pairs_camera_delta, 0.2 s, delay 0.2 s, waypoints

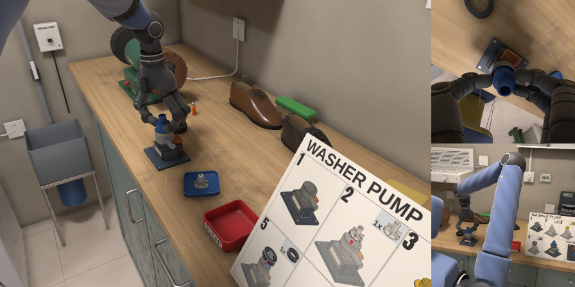R -144 -47 949, 6 86 51, 86 22 -46, 32, tips 0 -28 159, 15 26 161, -15 26 161. Base. Camera 559, -2 -85 -53

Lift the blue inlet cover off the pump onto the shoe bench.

position x=+0 y=-2 z=-1 rotation rx=+0.0 ry=-0.4 rz=-0.3 grip=-4 thumb thumb_x=+0 thumb_y=+1 thumb_z=-2 index index_x=+0 index_y=-1 index_z=-1 middle middle_x=+0 middle_y=-3 middle_z=-2 | base forward=+0 left=+1 turn_left=+0.0
